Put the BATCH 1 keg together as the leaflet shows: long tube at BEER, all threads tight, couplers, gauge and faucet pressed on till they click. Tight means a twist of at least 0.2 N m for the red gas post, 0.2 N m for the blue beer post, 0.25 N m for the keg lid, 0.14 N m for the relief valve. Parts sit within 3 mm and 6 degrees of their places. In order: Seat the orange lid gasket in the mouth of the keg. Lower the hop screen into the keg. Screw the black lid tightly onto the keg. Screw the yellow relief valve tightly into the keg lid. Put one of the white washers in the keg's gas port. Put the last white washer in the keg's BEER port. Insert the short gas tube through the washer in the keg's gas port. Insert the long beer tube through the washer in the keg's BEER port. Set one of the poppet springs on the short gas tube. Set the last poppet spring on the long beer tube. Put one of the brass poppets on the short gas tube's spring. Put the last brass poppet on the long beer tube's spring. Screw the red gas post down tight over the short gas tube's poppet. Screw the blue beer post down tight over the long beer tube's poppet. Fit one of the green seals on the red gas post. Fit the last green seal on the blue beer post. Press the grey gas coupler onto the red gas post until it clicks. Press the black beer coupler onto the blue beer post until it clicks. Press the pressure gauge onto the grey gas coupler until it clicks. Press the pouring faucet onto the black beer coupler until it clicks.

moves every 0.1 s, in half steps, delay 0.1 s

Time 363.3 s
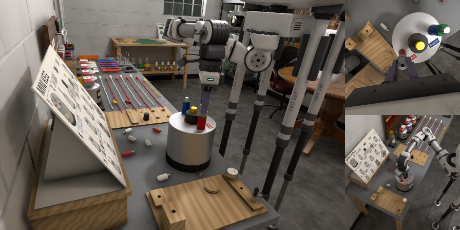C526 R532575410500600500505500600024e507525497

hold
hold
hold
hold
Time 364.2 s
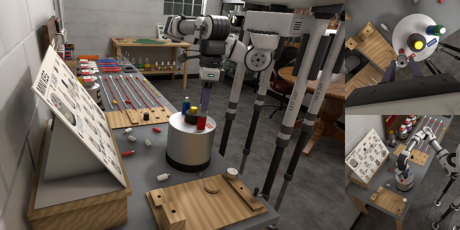C526 R531571411500600500505500600035e507522498

R463480558
R450494580
R444506594e527524604
R442514595e532526602
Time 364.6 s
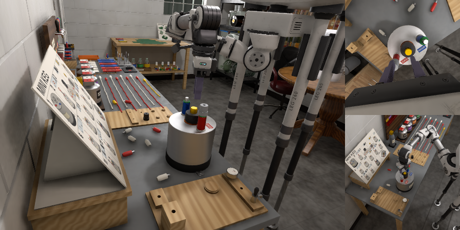C526 R525567422500600500505500600046e510523510

R444522594e537530595
R442526592e546516593
R442530592e555498588
R444532591e554506580
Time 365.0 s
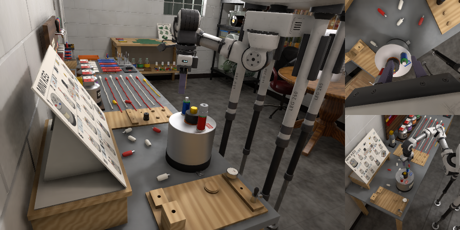C526 R511572443500600499505501600046e521528535

R445536590e549524569
R445540590e548536564
R446544587e546536556
R447548586e543532547
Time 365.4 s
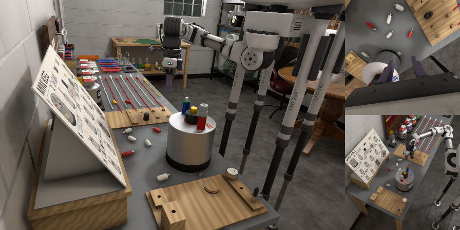C526 R501578460500600499505501600046e528532546

R449552584
R447556583
R450562577
R452570573e531534526
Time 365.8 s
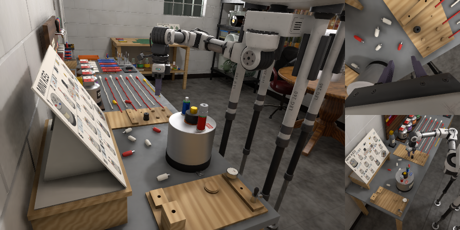C526 R491589477500600500505500600046e537540555

R458578568
R462584560
R468588549
R478588535e513556502
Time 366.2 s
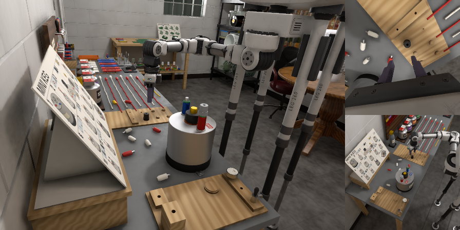C526 R482605492501600500505500600046e543548559

R487572519e513550502
R495548507e508534501
R498524501e503512500
hold
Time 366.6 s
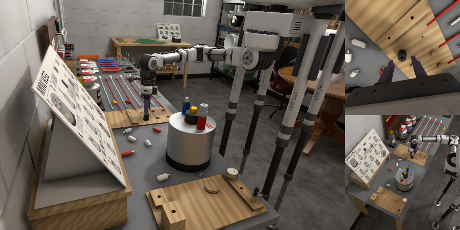C526 R479620497501600500505500600046e545558559

hold
hold
hold
R497510500
R493522498500500500486
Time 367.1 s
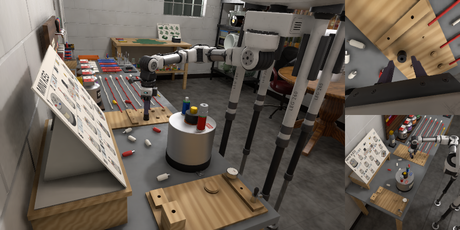C526 R479621497500600500505500600046e545558559

R496530498
R499528498
R500522500
R500516500
